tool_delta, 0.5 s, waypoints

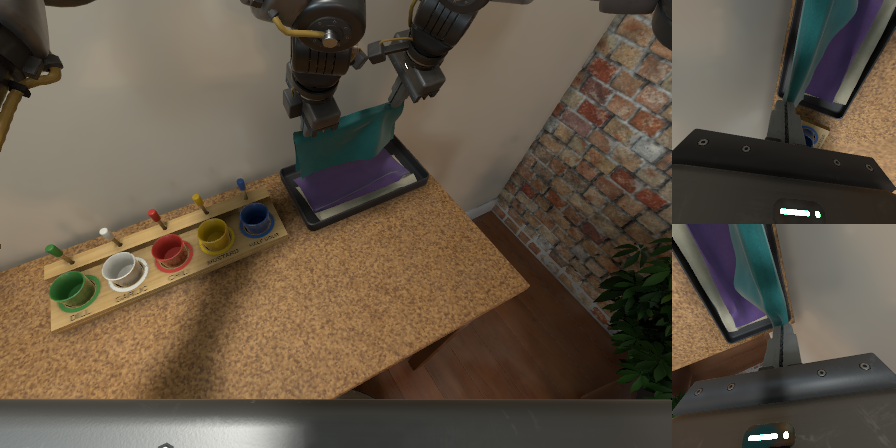R 121 404 576, -17 93 34, -42 -38 83, 2. L -53 406 491, -16 93 34, 41 38 -83, 2. Base. Head 0 56. Camera 1440, 0 83 56, 100 0 0

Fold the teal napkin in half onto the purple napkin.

R497527535495499500498 L500474535505499499499 B500500499 E500500
